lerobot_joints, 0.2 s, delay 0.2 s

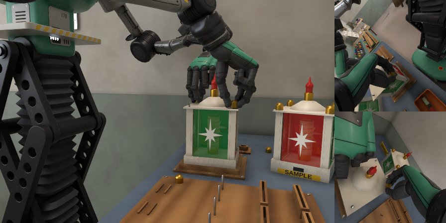R joints 44 25 -68 92 35 -56 26, 474 25 973, 0 1 -100, 80 60 0, 10, tips 15 35 124, 23 59 125, 6 59 125, -9 41 57, -21 40 52. L joints 19 33 -29 98 73 -89 -75, 372 131 971, 1 0 -100, 27 96 1, 9, tips 17 -35 124, 23 -60 125, 6 -58 125, -10 -41 57, -21 -40 52. Torso joints 450. Base. Camera 523 -604 1028, -31 94 -13, 95 31 0
{"right_j1.pos": 44.3, "right_j2.pos": 25.0, "right_j3.pos": -67.8, "right_j4.pos": 92.1, "right_j5.pos": 34.5, "right_j6.pos": -56.2, "right_j7.pos": 26.1, "right_grip.pos": 10, "right_thumb_x.pos": 14.7, "right_thumb_y.pos": 34.6, "right_thumb_z.pos": 123.5, "right_index_x.pos": 23.2, "right_index_y.pos": 59.3, "right_index_z.pos": 124.8, "right_middle_x.pos": 6.4, "right_middle_y.pos": 59.2, "right_middle_z.pos": 124.6, "right_ring_x.pos": -9.4, "right_ring_y.pos": 40.6, "right_ring_z.pos": 57.3, "right_little_x.pos": -21.2, "right_little_y.pos": 40.3, "right_little_z.pos": 52.0, "left_j1.pos": 18.9, "left_j2.pos": 32.9, "left_j3.pos": -28.8, "left_j4.pos": 97.6, "left_j5.pos": 73.2, "left_j6.pos": -88.6, "left_j7.pos": -75.1, "left_grip.pos": 9, "left_thumb_x.pos": 16.9, "left_thumb_y.pos": -35.4, "left_thumb_z.pos": 123.9, "left_index_x.pos": 23.1, "left_index_y.pos": -59.8, "left_index_z.pos": 124.9, "left_middle_x.pos": 5.9, "left_middle_y.pos": -58.4, "left_middle_z.pos": 124.6, "left_ring_x.pos": -9.6, "left_ring_y.pos": -40.9, "left_ring_z.pos": 57.4, "left_little_x.pos": -21.4, "left_little_y.pos": -40.1, "left_little_z.pos": 52.2, "t1.pos": 449.5, "forward.pos": 0.0, "left.pos": 0.0, "turn_left.pos": 0.0}

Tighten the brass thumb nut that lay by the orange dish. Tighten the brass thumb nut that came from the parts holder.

{"right_j1.pos": 39.0, "right_j2.pos": 17.9, "right_j3.pos": -64.9, "right_j4.pos": 93.3, "right_j5.pos": 12.0, "right_j6.pos": -73.3, "right_j7.pos": 56.8, "right_grip.pos": 0, "right_thumb_x.pos": 16.3, "right_thumb_y.pos": 45.9, "right_thumb_z.pos": 119.7, "right_index_x.pos": 22.8, "right_index_y.pos": 54.4, "right_index_z.pos": 123.6, "right_middle_x.pos": 6.2, "right_middle_y.pos": 54.6, "right_middle_z.pos": 122.9, "right_ring_x.pos": -10.1, "right_ring_y.pos": 43.1, "right_ring_z.pos": 55.7, "right_little_x.pos": -21.5, "right_little_y.pos": 42.0, "right_little_z.pos": 50.4, "left_j1.pos": 30.5, "left_j2.pos": 28.9, "left_j3.pos": -38.2, "left_j4.pos": 86.4, "left_j5.pos": 76.7, "left_j6.pos": -102.6, "left_j7.pos": -97.7, "left_grip.pos": 0, "left_thumb_x.pos": 15.0, "left_thumb_y.pos": -47.1, "left_thumb_z.pos": 119.9, "left_index_x.pos": 22.3, "left_index_y.pos": -54.5, "left_index_z.pos": 123.0, "left_middle_x.pos": 5.9, "left_middle_y.pos": -54.0, "left_middle_z.pos": 122.3, "left_ring_x.pos": -10.2, "left_ring_y.pos": -42.4, "left_ring_z.pos": 55.9, "left_little_x.pos": -21.4, "left_little_y.pos": -41.0, "left_little_z.pos": 51.1, "t1.pos": 449.6, "forward.pos": -0.1, "left.pos": -0.1, "turn_left.pos": 0.0}
